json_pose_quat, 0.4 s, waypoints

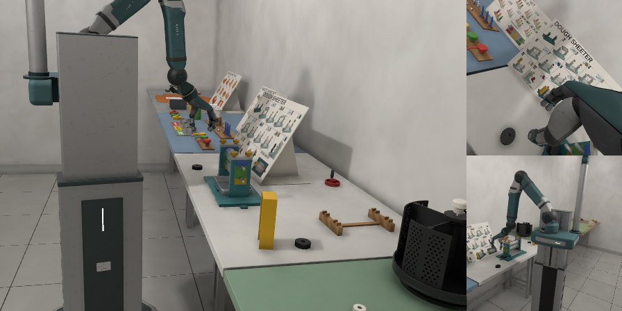R 91 -417 1022, 0 0 -100, 4 -100 0, 52, tips 15 13 124, 21 81 125, 4 81 125. Base. Camera -1560 147 1389, 89 -38 -26, -38 -92 6
{"arm": {"position": [0.091, -0.417, 1.022], "rotation": [0.001, -1.000, -0.018, -0.001], "gripper": 0.052, "thumb": [0.015, 0.013, 0.124], "index": [0.021, 0.081, 0.125], "middle": [0.004, 0.081, 0.125]}, "base": [0.000, 0.000, 0.000]}

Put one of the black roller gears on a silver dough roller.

{"arm": {"position": [0.091, -0.404, 0.878], "rotation": [0.000, -1.000, -0.018, -0.001], "thumb": [0.016, 0.014, 0.124], "index": [0.021, 0.080, 0.125], "middle": [0.004, 0.080, 0.125]}}
